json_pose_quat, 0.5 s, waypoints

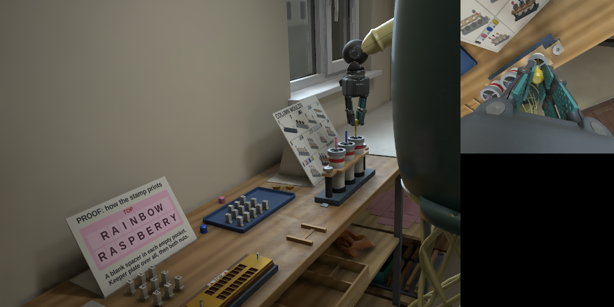R 675 -468 227, 1 0 -100, -56 -83 0, 18. Camera -252 756 558, 78 -56 -27, -60 -79 -8
{"arm": {"position": [0.675, -0.468, 0.227], "rotation": [0.001, -0.957, 0.291, -0.002], "gripper": 0.018}}

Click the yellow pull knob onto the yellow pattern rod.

{"arm": {"position": [0.674, -0.467, 0.256], "rotation": [0.002, -0.957, 0.290, -0.003], "gripper": 0.009}}
